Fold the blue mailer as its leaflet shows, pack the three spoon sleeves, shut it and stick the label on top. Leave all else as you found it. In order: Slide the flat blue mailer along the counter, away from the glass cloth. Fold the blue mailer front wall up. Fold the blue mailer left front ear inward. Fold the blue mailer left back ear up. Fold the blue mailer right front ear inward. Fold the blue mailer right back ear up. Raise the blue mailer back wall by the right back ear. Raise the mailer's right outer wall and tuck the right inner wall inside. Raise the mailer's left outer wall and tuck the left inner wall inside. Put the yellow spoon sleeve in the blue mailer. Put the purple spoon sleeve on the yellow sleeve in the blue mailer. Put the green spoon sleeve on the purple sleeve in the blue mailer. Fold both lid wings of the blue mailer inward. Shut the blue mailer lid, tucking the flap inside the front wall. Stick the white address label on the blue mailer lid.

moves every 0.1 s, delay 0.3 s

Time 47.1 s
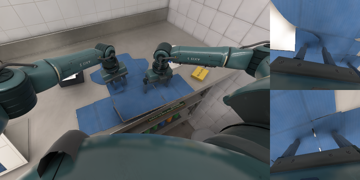C551 R528627353499600501594501535110e596557322 L485622357519598509589480541050e436549290 E476551

L473495489494500512500
L480499493496500508500
L492501498
hold
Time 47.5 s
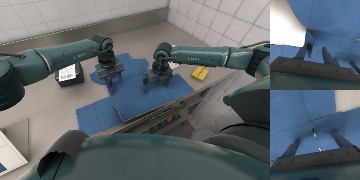C551 R528627354499600501594501535110e596557322 L476615353505600503591494541050e434543290 E476551

hold
hold
hold
hold
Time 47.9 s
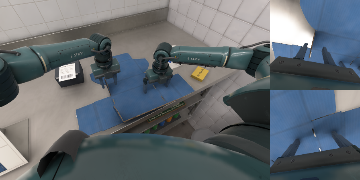C551 R528627354499600501594501535110e596557322 L473615352500600500591500541050e434542290 E476551

hold
L504501491504500502508
L508501480508500504520
Re499502500 L510500470512500506500e478475495
L512499465514500506523
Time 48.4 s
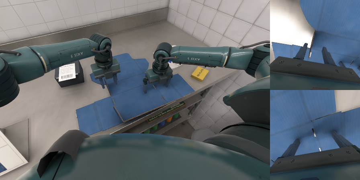C551 R528627354499600501594501535110e596557322 L473615351500600501591500541050e432541290 E476551

L513499462514500506500
L514501462513500506508
L514506464510500504500
L514511468505500502500
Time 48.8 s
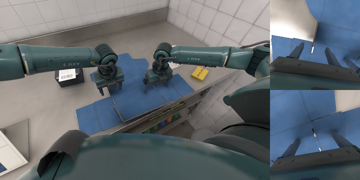C551 R528628354499600501594501535110e596556322 L477615338491598519591500541081e425531288 E476551

L511514476502499501500
L509515483
L505515491
L501513498
